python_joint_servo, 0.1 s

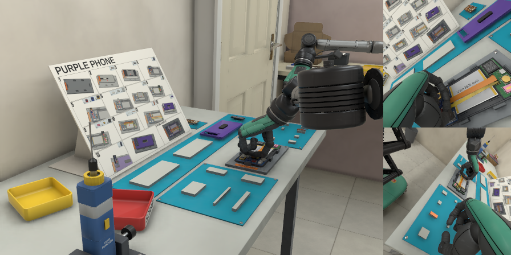R joints 80 63 -73 77 118 -83 -79, 510 -318 925, 0 -1 -100, -1 100 -1, 5, tips 18 32 106, 18 61 108, 6 43 74, -10 40 66, -21 39 60. L joints 90 30 -99 102 43 -74 88, 537 35 862, 0 0 -100, -100 -9 0, 0, tips 17 -41 106, 21 -50 107, 6 -44 64, -10 -42 57, -22 -42 52. Torso joints 243. Base. Camera 216 945 1263, 46 -83 -31, -87 -49 1
right.servo_j([1.401, 1.097, -1.268, 1.349, 2.060, -1.447, -1.386])
right.gripper.move(0.005)
right.move_thumb(0.018, 0.032, 0.106)
right.move_index(0.018, 0.061, 0.108)
right.move_middle(0.006, 0.043, 0.074)
right.move_ring(-0.010, 0.040, 0.066)
right.move_little(-0.021, 0.039, 0.060)
left.servo_j([1.576, 0.520, -1.730, 1.781, 0.755, -1.297, 1.530])
left.gripper.move(0.000)
left.move_thumb(0.017, -0.041, 0.106)
left.move_index(0.021, -0.050, 0.107)
left.move_middle(0.006, -0.044, 0.064)
left.move_ring(-0.010, -0.042, 0.057)
left.move_little(-0.022, -0.042, 0.052)
torso.move(0.243)
base.move(0.000, 0.000, 0.000)

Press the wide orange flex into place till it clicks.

right.move_thumb(0.018, 0.033, 0.107)
left.servo_j([1.575, 0.520, -1.730, 1.783, 0.758, -1.300, 1.529])
left.move_thumb(0.019, -0.048, 0.102)
left.move_index(0.020, -0.044, 0.103)
left.move_middle(0.006, -0.045, 0.062)
left.move_ring(-0.010, -0.043, 0.055)
